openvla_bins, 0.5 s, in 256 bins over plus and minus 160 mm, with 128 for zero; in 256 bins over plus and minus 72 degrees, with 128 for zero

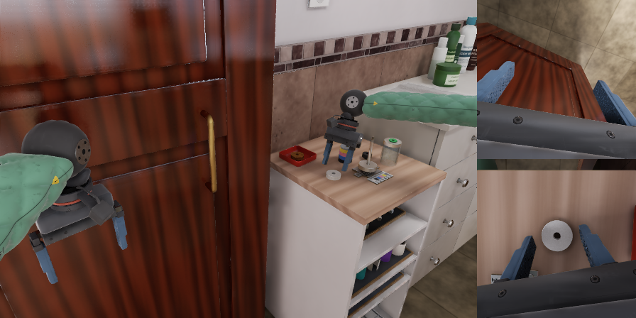R 322 18 1128, -25 95 19, -75 -31 58, 61. L -262 171 589, 1 88 47, -76 31 -57, 110. Base. Camera 596, -1 -88 -47

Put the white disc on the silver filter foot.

129 133 130 128 128 128 141 128 128 128 128 128 128 255 128 128 128
